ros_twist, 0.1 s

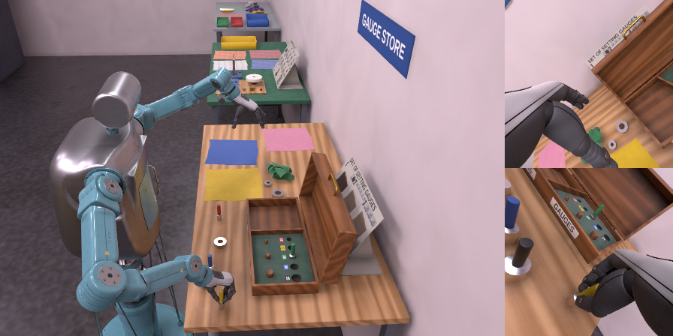R 383 -311 51, 0 0 -100, 95 32 0, 5, tips 16 34 124, 22 53 125, 4 54 126. L 507 276 383, 0 0 -100, -100 0 0, 96, tips 15 12 123, 21 -106 124, 4 -106 125. Base. Camera 416 -1245 1143, 6 84 -53, 100 -7 0

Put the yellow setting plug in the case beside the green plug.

right_twist: {linear: {x: 0.000, y: 0.000, z: 0.000}, angular: {x: 0.00, y: 0.00, z: 0.00}}
right_gripper: {position: 0.000}
right_thumb: {thumb_x: 0.000, thumb_y: 0.000, thumb_z: 0.000}
right_index: {index_x: 0.000, index_y: 0.000, index_z: 0.000}
right_middle: {middle_x: 0.000, middle_y: 0.000, middle_z: 0.000}
left_twist: {linear: {x: 0.000, y: 0.000, z: 0.000}, angular: {x: 0.00, y: 0.00, z: 0.00}}
left_gripper: {position: 0.096}
left_thumb: {thumb_x: 0.000, thumb_y: 0.000, thumb_z: 0.000}
left_index: {index_x: 0.000, index_y: 0.000, index_z: 0.000}
left_middle: {middle_x: 0.000, middle_y: 0.000, middle_z: 0.000}
cmd_vel: {linear: {x: 0.000, y: 0.000}, angular: {z: 0.00}}
